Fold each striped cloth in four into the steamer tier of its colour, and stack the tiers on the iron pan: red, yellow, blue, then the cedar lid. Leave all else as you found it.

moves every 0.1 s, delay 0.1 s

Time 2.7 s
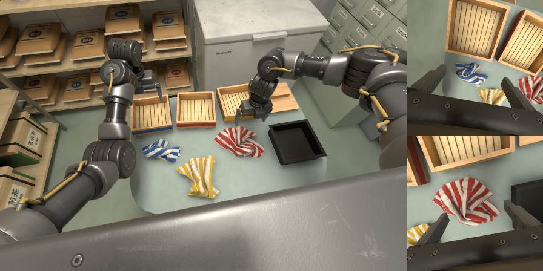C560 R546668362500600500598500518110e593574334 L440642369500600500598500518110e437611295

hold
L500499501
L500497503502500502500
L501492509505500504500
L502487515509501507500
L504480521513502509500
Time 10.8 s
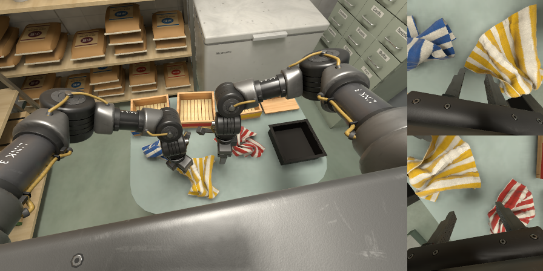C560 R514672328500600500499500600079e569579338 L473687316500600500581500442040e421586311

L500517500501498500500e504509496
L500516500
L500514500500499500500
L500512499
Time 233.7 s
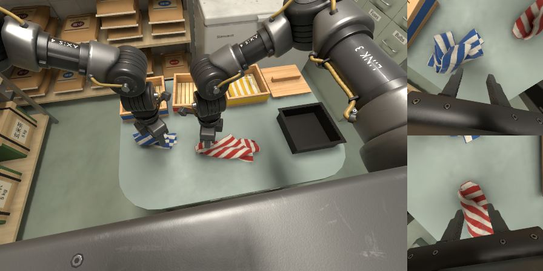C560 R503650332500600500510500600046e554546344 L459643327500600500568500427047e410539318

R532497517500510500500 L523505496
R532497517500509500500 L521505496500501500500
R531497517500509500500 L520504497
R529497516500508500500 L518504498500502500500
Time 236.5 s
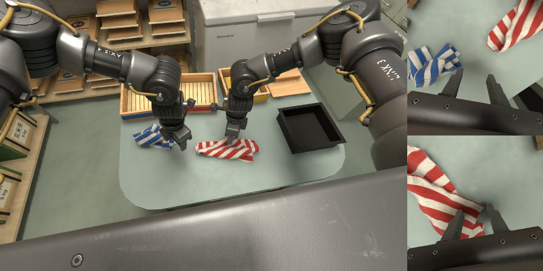C560 R523666342499600496522504598046e571557343 L474647325500600500565500424047e424543320

hold
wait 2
R500501500
R500502500
R500503500
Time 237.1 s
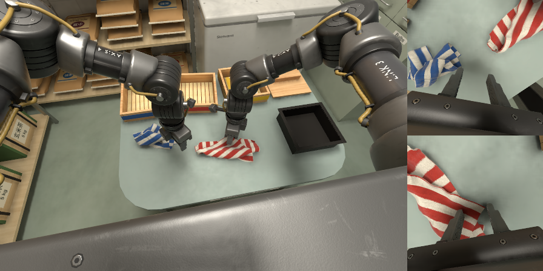C560 R523666342499600496522504598046e571558343 L474647325500600500565500424047e424543320

hold
R500502499
R500502499
R500503499
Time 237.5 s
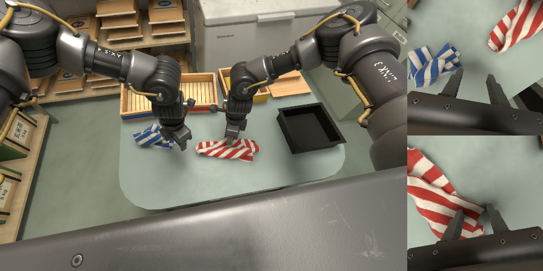C560 R523667342499600496522504598046e571559343 L474647325500600500565500424047e424543320

R500503500500500500493
R500502502
R501502503500500500491
R501502504
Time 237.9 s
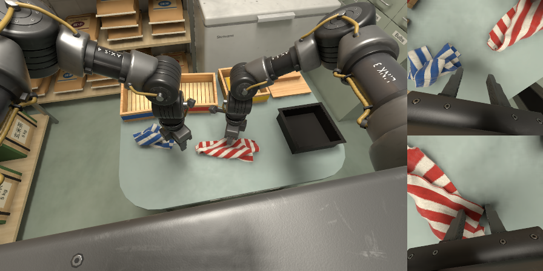C560 R523668342499600496522504598034e571559343 L474647325500600500565500424047e424543321

R502502505500500500490
R502502505501500500490
R502502505501500500495
R502502504
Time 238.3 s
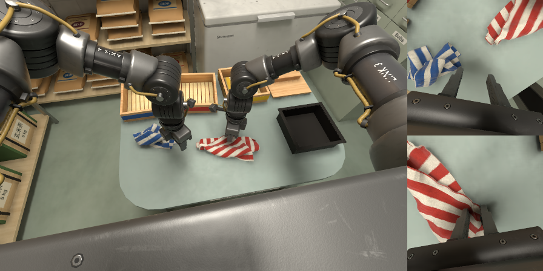C560 R524668344498600496522504598023e572559343 L474647325500600500565500424047e424543320

R502503505500500499490
R502502505
R502502505500500499493
R502503505
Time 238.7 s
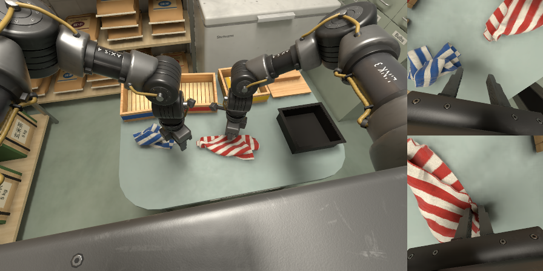C560 R524668345499600496521504598007e571559343 L474647325500600500565500424047e424543321

R502503504
R501502504
R501502504
hold
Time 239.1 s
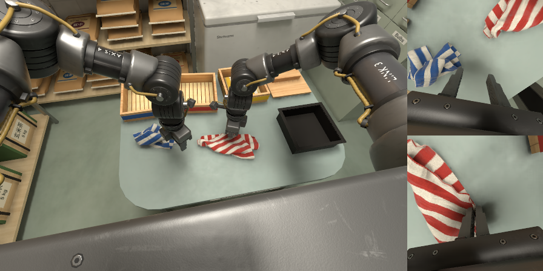C560 R524668347499600496521504598005e571559343 L474647325500600500565500424047e424543321

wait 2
R501502501
R501501501
R501500501
R501498500
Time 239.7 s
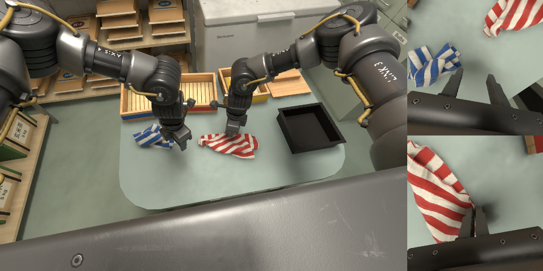C560 R524667347499600496521504598004e571558343 L474647325500600500565500424047e424543320

R501496500501501500495
R500493499501502500500
R500490499502503500500
R500487499503505499500
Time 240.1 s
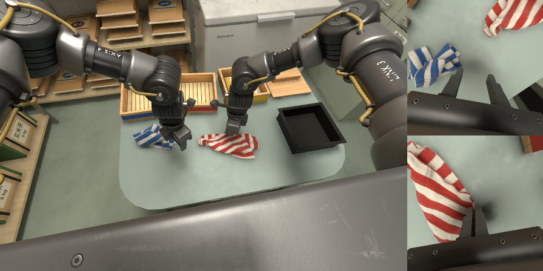C560 R524665347499600497523503597002e572557343 L474647325500600500565500424047e424543320

R501487500503506499500
R501487499502506499500
R501488497501506500500
R502488495500507500500
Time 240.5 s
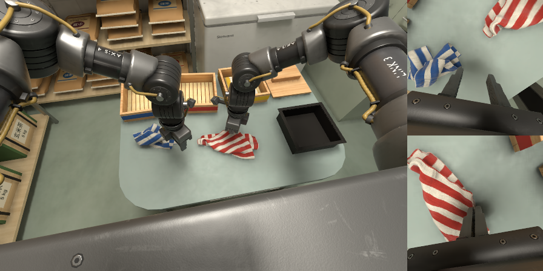C560 R525661346500600501530500595002e573555343 L474647325500600500565500424047e424543320

R503489492500508500500
R504489491500509500500
R505490490500510500500
R505491490499509500500
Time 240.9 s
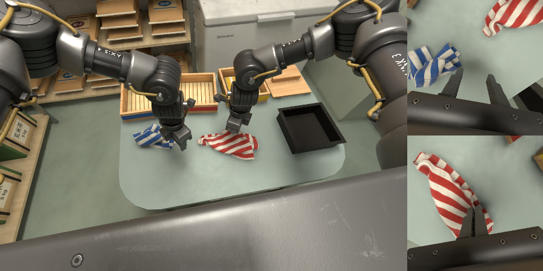C560 R526656343500600501542499591002e576552343 L474647325500600500565500424047e424543320

R505492491499508500500
R504494493500506500500
R502496496
hold
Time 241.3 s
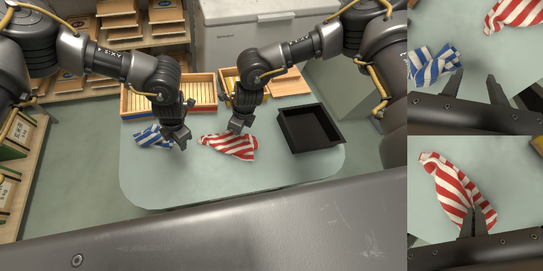C560 R528654340500600501549500587002e579551342 L474647325500600500565500424047e424543320

hold
hold
R499499498 L500500500500505500500
R499498495500501500500 L501500501500509500500
R498497494 L501499501500512500500
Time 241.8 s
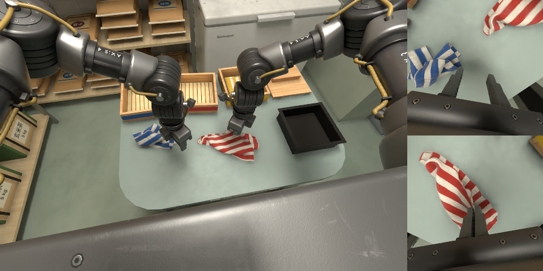C560 R528654340500600501549500587002e578551342 L474647325500600500563500422047e424543320

R498496493 L501499502500512500500
R497495493e497495501 L500499502500513500500
R497495492e496495501 L500500502500514500500
R497495492e495495501 L500500502500515500500
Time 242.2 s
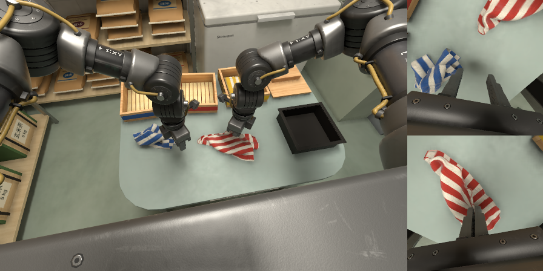C560 R527652337500600501550500587002e577549343 L475647326500600500549500413047e425542320

R497495492 L500499502500516500500
R497495492499501500500 L500499502500517500500
R497494491 L501499502500517500500
R497494491 L501500502500517500500e505493500
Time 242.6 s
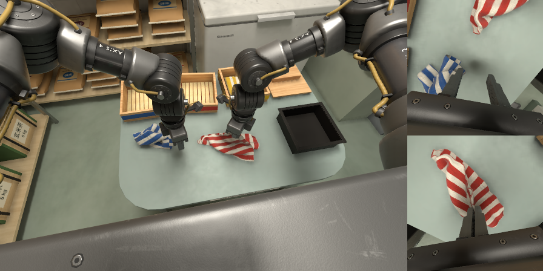C560 R526650335500600500550500586002e576548343 L475646327500600500530500404047e426541320

R497494490 L501499502500518500500
R497495491 L501499502500519500500
R497495490500501500500 L501499502500519500500
R496494491 L501499503500519500500
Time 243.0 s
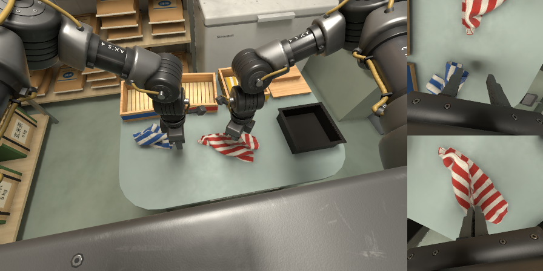C560 R525648331500600500551500586002e575547343 L475646328500600500506500400047e428538320

R496495490 L500499503500519500500
R496495490 L500499502500520500500
R497496490 L501500502500520500500
R497496491 L501499502500520500500
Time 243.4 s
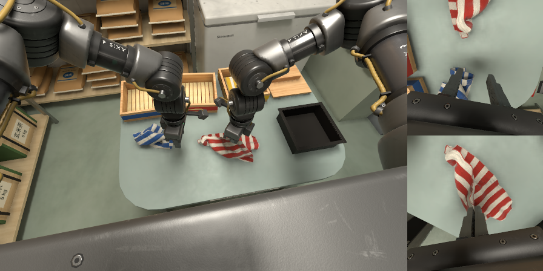C560 R523646327500600500551500586002e573546344 L475646328500600500480500402047e429537320

R497496491500501500500 L501499503500521500500e507492499
R496497491 L501499503500521500500
R496497491 L501499503500521500500e501499500
R496498491 L500499503500521500500
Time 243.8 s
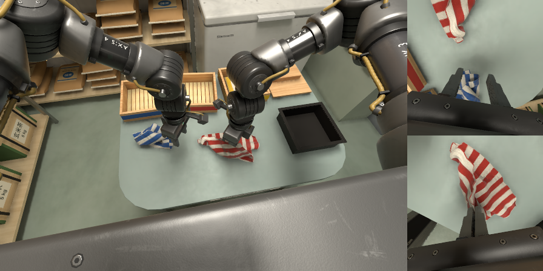C560 R522644324500600500552500585002e571545344 L476645330500600500454500411047e431534320

R496499491499501500500 L500500503500521500500e496504501
R496500491 L500500502500521500500
R497500492500501500500 L501499502500521500500
R497500491 L502499502500521500500
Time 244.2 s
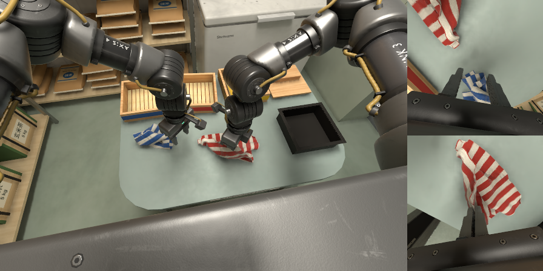C560 R521645321500600499553501585002e568546344 L476646331500600500432500427047e431536320

R496500491 L502499503500521500500e499502500
R496500490 L501499503500521500500
R495501491500501500500 L500500503500521500500
R495501491 L500499503500521500500
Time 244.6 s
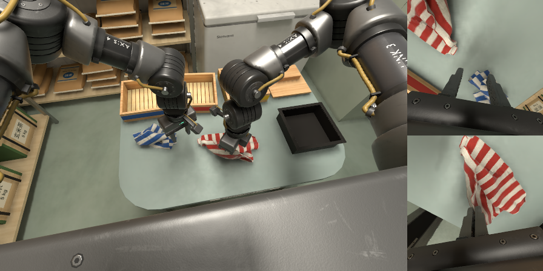C560 R519644317500600500553500585002e565546344 L476645332500600500414499449047e431535320

R496501490500501500500 L501499502500521500500
R496501490500501500500 L501499502500520500500e500499500
R496501491 L501499502500520500500e495505501
R495501491 L500500502500519499500
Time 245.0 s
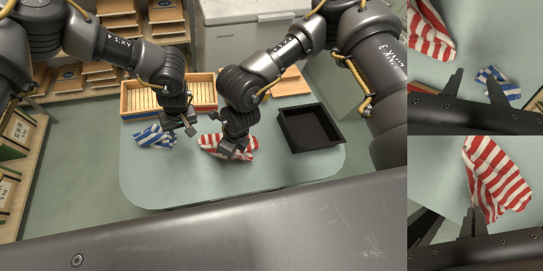C560 R517645314500600500554500584002e561548345 L477645333499600500403499474047e431535320

R496501491500501500500 L500500502500519500500
R496501491 L500500503500519500500
R496501491 L502498503500519500500
R496501491500501500500 L502498502500518500500e500500500
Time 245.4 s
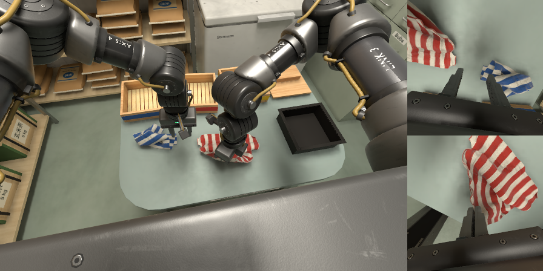C560 R516646310500600500555500584002e558549344 L477645334500600500400500499047e432535320

R496501491 L501499502500517500500
R495501492 L500500502500516500500
R495501492 L500500502500516500500
R496501492 L501500501500515500500
